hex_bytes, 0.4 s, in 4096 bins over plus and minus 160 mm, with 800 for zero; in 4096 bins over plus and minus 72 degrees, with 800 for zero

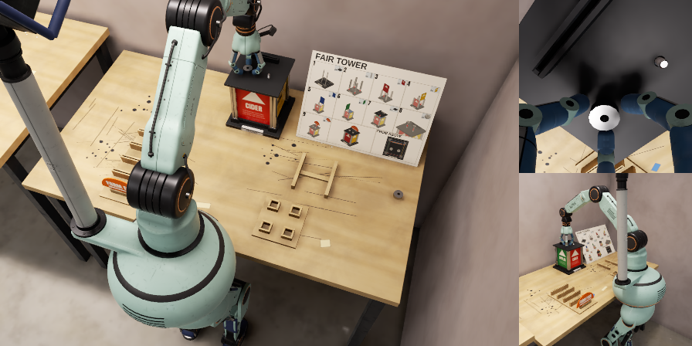R -58 1026 1123, 0 100 0, -8 0 -100, 36, tips 0 -26 146, 23 13 146, -22 13 146. Base. Camera 1252, -2 82 57, 100 2 0

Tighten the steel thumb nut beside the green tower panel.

7FA8018008007FE5F2B7C800800800800800800800800800800800800
